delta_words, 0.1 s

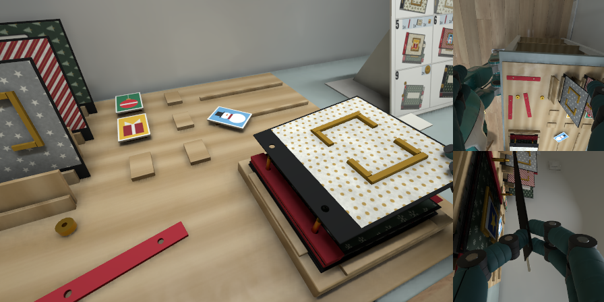R 220 145 137, -92 -7 38, 3 -99 -11, 0, tips 0 -7 145, 12 6 146, -12 6 146. L -385 -109 -44, 0 100 1, -38 -1 93, 126, tips 0 75 145, 12 -74 147, -12 -74 147. Base. Head -22 42. Camera 245, 0 67 74, 100 0 0

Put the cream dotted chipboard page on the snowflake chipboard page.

R down 5 tipaway 0 open 1t500519489i500485492m500486493 L right 0 B500500500 E500500
